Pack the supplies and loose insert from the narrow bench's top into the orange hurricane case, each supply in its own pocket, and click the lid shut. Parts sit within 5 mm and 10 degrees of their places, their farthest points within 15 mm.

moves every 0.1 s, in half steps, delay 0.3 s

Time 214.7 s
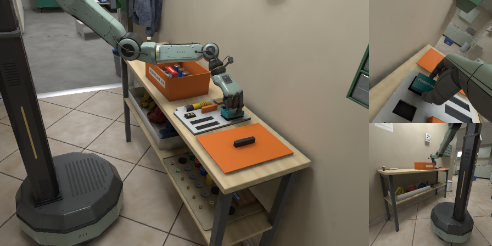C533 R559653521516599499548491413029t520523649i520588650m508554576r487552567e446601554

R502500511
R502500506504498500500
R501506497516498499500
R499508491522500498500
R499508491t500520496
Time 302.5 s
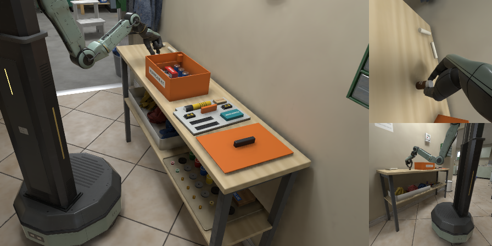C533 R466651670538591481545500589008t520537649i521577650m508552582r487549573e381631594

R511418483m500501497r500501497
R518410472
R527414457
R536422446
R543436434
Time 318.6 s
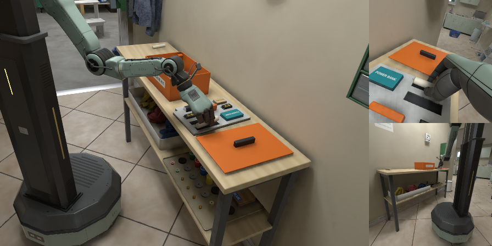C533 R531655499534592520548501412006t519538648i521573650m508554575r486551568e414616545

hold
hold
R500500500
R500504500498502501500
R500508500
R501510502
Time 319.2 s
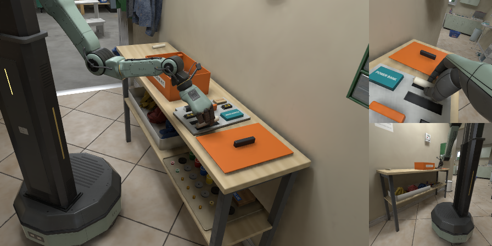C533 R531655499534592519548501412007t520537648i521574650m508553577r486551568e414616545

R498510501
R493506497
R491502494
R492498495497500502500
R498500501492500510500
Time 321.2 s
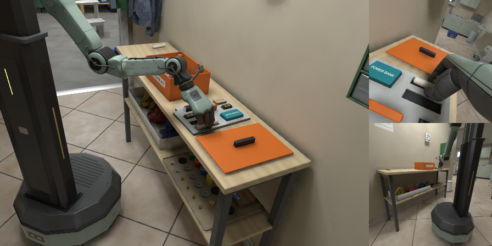C533 R530657499527595515547500412008t519537648i521575650m508553577r486551569e417615546

Ri499504500m500500505r501498507
Rm500500504r501498508
R499488506498496501500m500500503r501499506
R495462515498486504500r500499504
R492448524496476505500t500497500i500502500m500500503
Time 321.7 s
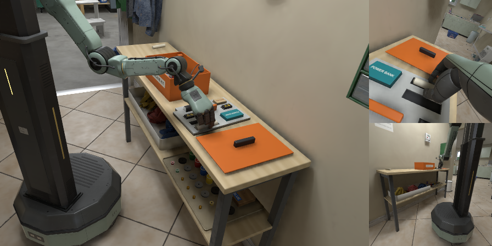C533 R530657499527595515547500412014t520533648i520579650m508553581r486550572e417615546

R491452527494470509500m499500503
R491466527494466509500r500500501
R493474526494464509500m500500503
R493480526494464509500m500500503
R493480526493464507500
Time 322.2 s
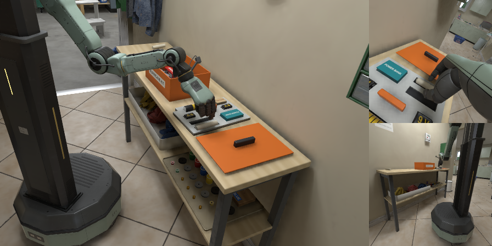C533 R528648503521597515561499421017t519531648i520582650m508553585r487548579e417615546

R492482524492464505500m500500502
R494484523493464504500
R494488523493464504500
R494488523492466505500
R494488523491466504500
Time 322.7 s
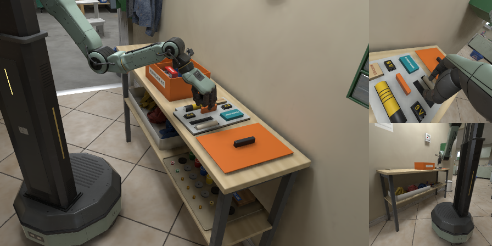C533 R526642510509599512584499446018t519530648i520583650m508552589r487548580e417614546

R493488522491464504500
R491490523491464504500
R493490522491466501500
R493492522491466501500
R493492522491464501500
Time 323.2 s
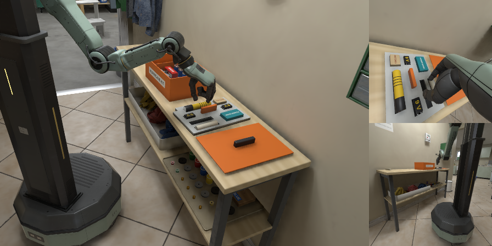C533 R524639517502600505598500478018t519530648i520583650m508552589r487548580e418614545

R493490522490464499500
R493490522492466498500
R491492523492466498500
R491492523491464497500
R491492523491464497500
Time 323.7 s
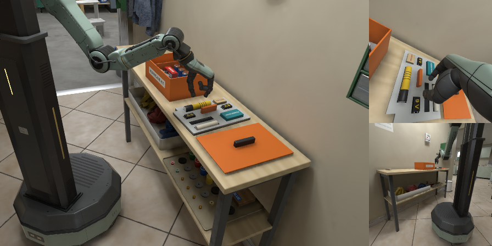C533 R522636522501600495599500513018t519530648i520583650m508552589r487548580e418613545

R490492521491466497500
R490492521491466497500
R490492521492464495500
R490492521494464494500
R490492521494466494500
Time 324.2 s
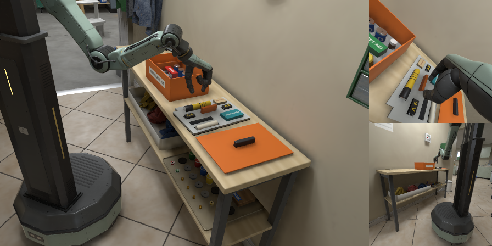C533 R520634528507599487589500545018t519530648i520583650m508552589r487548580e418614546

R490492521493466493500
R491492523493464493500
R489492524493464493500
R489490524495466492500
R486490523496466493500
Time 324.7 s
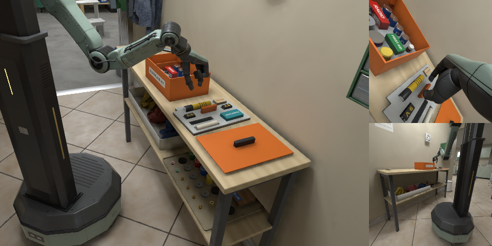C533 R517631534519597483569499573018t519530648i520583650m508552589r487548580e418614546

R486490523497464492500
R487490525496464491500
R489490526496466491500
R489490526499468491500
R488490522500474493500
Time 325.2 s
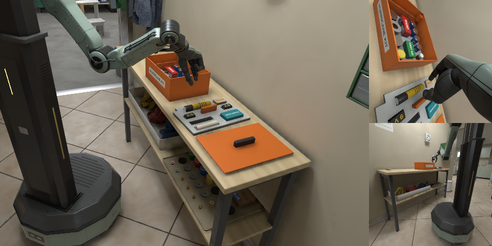C533 R515629541532594486540500592018t519530648i520583650m508552589r487548580e418614546

R491492515500482496500
hold
hold
R500500500
hold
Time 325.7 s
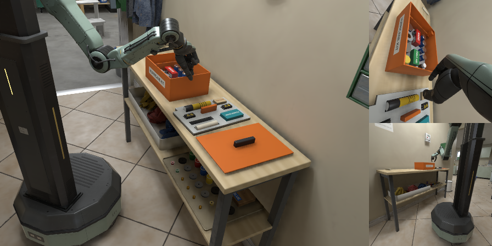C533 R512626547542590494514500599018t519530648i520583650m508552589r487548580e418614546

B501500502
B505500507
B510500515
B516500523
R502500506 B521501531
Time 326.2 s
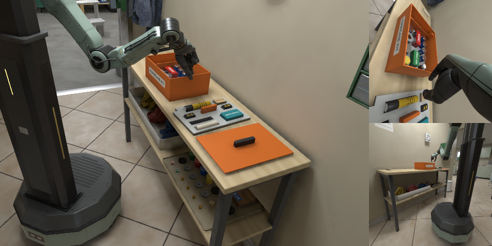C533 R512626549542591495513500599018t519530648i520583650m508552589r487548580e419614546

B526501539
R498500504 B530501544
B534501549
R499500503 B537502555
B541502560
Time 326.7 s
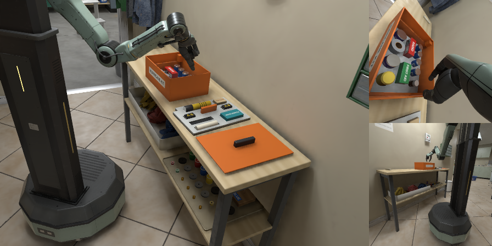C533 R515626578542591500501500600018t519530648i520583650m508552589r487548580e422614563

B542502561
B544503563
B544503565
B544503564
R498500501 B543503562
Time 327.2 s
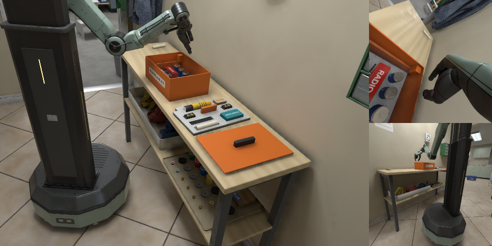C533 R510626636541591509479500598018t519530648i520583650m508552589r487548580e423614598

B542503560
B540502556
B537502552
B533502548
R501498497 B529502542
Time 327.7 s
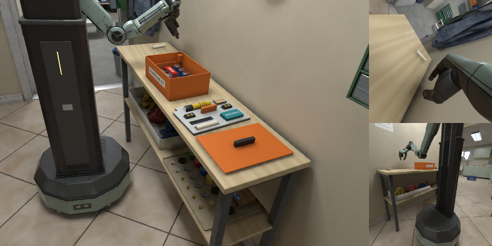C533 R490626696538591519456500590018t519530648i520583650m508552589r487548580e415614639

B524501534
B519501527
R501498494 B514501521
B509501514
R502500496
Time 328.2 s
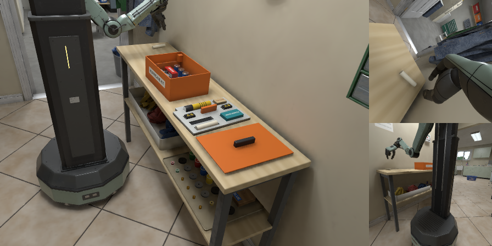C533 R469626733535591525442500581018t519530648i520583650m508552589r487548580e403614666

hold
hold
hold
hold
R498536501 B500500500
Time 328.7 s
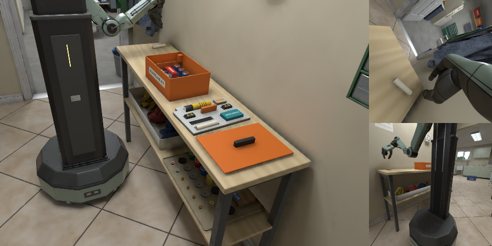C533 R464626739534591526439500579018t519530648i520583650m508552589r487548580e399614672

R499572498
R500588496
R501588497
R500578500
R497560499
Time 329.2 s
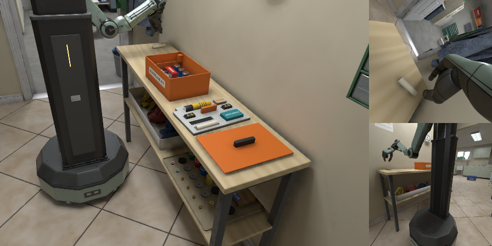C533 R464636739533591526439500579018t519530648i520583650m508552589r487548580e397616670

R499530498
R500508500
hold
hold
hold
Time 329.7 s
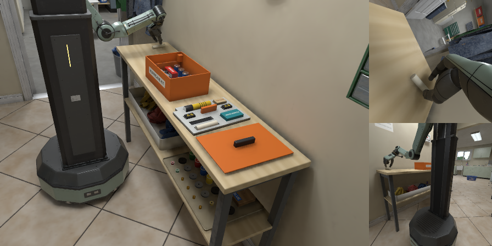C533 R464652739534591526439500579018t519530648i520583650m508552589r487548580e392620668

R497518499
R496536500t500501501i500497500
R497538502t500501500
R498528501t501506499i501493498m500500499r500500499
R499514498t500502500i500499500m499500500r500501500
R499504498r500501500
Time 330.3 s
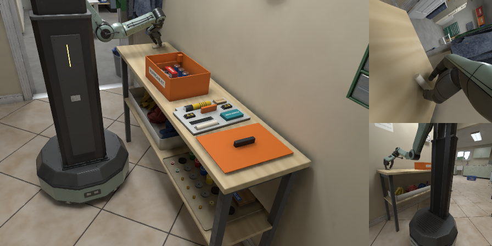C533 R464657739533591526439500579017t519530649i520581650m508552589r487548580e391621668

Rm500500501r500500501
Rt500501500i500499500
Rt500505500i501495500
Rt500506500i501494500
Ri500494500
Rt500505500i500495500
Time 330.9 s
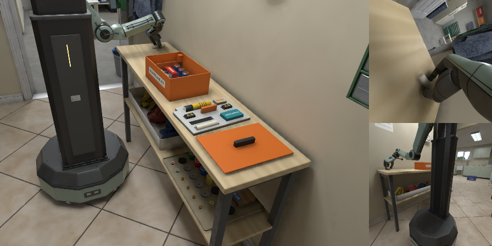C533 R464660739534591526439500579013t520533649i521579650m508552590r487548580e390621667

Rt500503499i500496499m500500499r500500499
Rt500508497i501491497m500500497r500500497
Rt501513495i502487495m500499496r500500496
Rm500500496
Rt501515496i502487496m500500496r500500496
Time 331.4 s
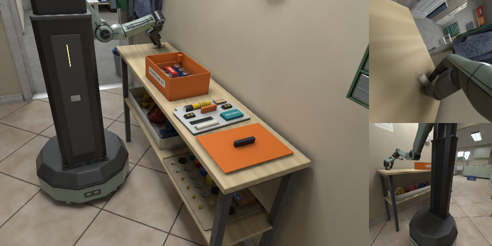C533 R464660739534591526439500579007t520537649i521574651m508552589r487548580e390621667

Rm500500496
Rm500500496r500500497
Rm500500496r500501497
R500494500
R498468497t502513497m500500496r500501497
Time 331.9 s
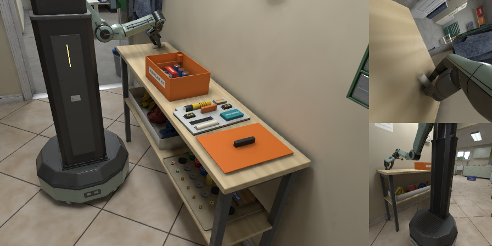C533 R464660739534591526439500579005t519539648i521574650m508552583r487548574e390621667

R493440490
R488426477500502500500m500501497r500501497
R481422467498504501500
R474426457498506501500
R470432450500506500500m500501499r500501499
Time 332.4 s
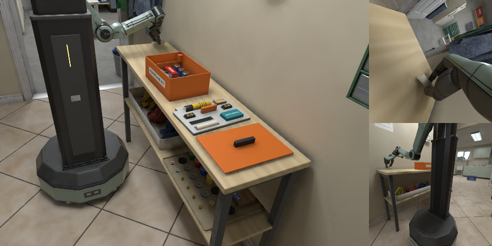C533 R463651737534590526439500579005t519539649i521574650m508552578r487550570e390621667

R469438449500506500500
R470442450498506501500
R474452457
R482464469499502503500
R491482482
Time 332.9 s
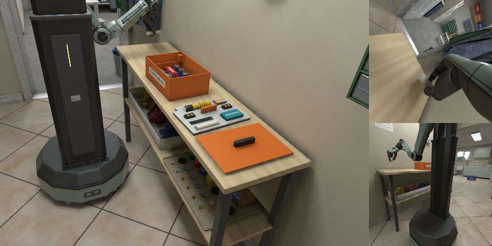C533 R455631725536590524444500583006t519539649i521574650m508554576r487551568e388623663

hold
R500500500500500500500
hold
hold
B498500500
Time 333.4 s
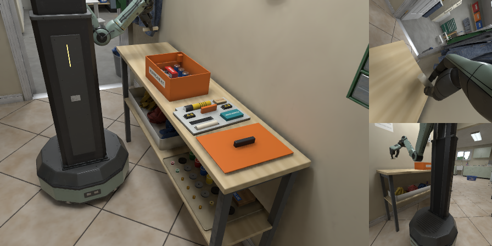C533 R452625719535591523445500584006t519539649i521574650m508554576r487551568e388624661

B493500500
B488500500
R501498497 B484500500
B480500501
B475500501
B470500501
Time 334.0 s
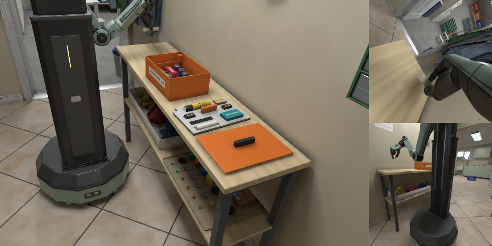C533 R453625716536591523445500584006t519539649i521574650m508554576r487551568e389624658

B466500501
B463500501
B459500501
B455500501
B452500500
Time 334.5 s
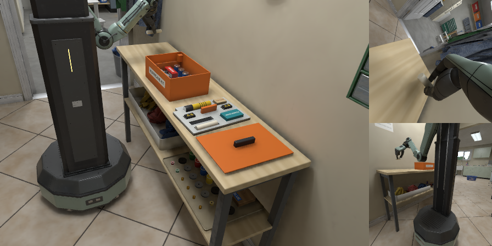C533 R459625703536591523445500584006t519539649i521574650m508554576r487551568e395624644

B449500500
B446500500
B443500500
B442500499
B439500499
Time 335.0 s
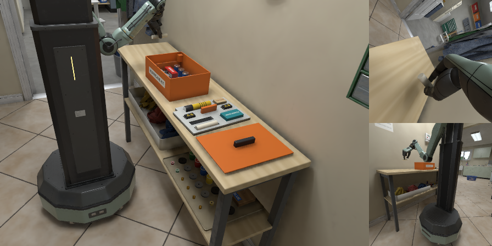C533 R469625679535591523445500584006t519539649i521574650m508554576r487551568e406624621

B438500500
B436500500
B436500500
B435500500
B435500500
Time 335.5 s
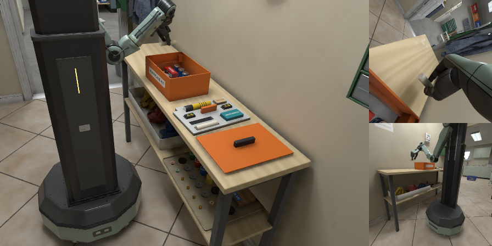C533 R483625649535591523445500584006t519539649i521574650m508554576r487551568e419624591

B434500500
B435500500
B436500499
B438500499
B439500500
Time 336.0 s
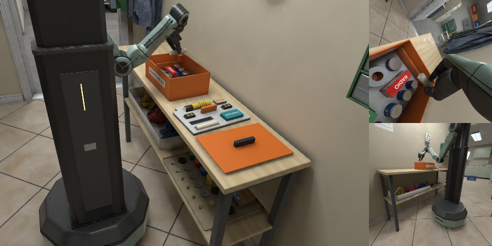C533 R498625616535591523445500584006t519539649i521574650m508554576r487551568e434624558

B440500500
B442500500
B445500500
B448500500
B450500500
